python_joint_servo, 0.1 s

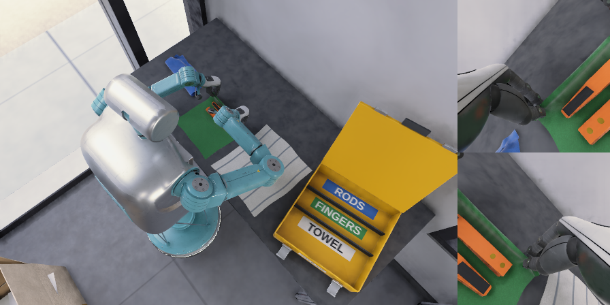R joints 71 22 -83 112 27 -93 85, 482 -38 47, 0 0 -100, 100 -1 0, 0, tips 15 41 125, 22 50 126, 5 49 125. L joints 33 25 -28 117 21 -89 25, 504 161 47, -1 0 -100, -97 22 1, 0, tips 15 -38 124, 22 -50 125, 3 -46 125. Torso joints 264. Base. Camera -9 -535 1339, 24 30 -92, 71 -70 -4
right.servo_j([1.245, 0.389, -1.453, 1.949, 0.480, -1.618, 1.475])
right.gripper.move(0.000)
right.move_thumb(0.015, 0.041, 0.125)
right.move_index(0.022, 0.050, 0.126)
right.move_middle(0.005, 0.049, 0.125)
left.servo_j([0.571, 0.431, -0.497, 2.044, 0.367, -1.553, 0.437])
left.gripper.move(0.000)
left.move_thumb(0.015, -0.038, 0.124)
left.move_index(0.022, -0.050, 0.125)
left.move_middle(0.003, -0.046, 0.125)
torso.move(0.264)
base.move(0.000, 0.000, 0.000)

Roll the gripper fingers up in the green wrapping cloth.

right.servo_j([1.247, 0.389, -1.450, 1.960, 0.484, -1.629, 1.476])
right.move_thumb(0.019, 0.071, 0.110)
right.move_index(0.018, 0.028, 0.115)
right.move_middle(0.005, 0.040, 0.120)
left.servo_j([0.572, 0.433, -0.495, 2.051, 0.370, -1.563, 0.439])
left.move_thumb(0.019, -0.068, 0.110)
left.move_index(0.019, -0.028, 0.114)
left.move_middle(0.005, -0.036, 0.120)
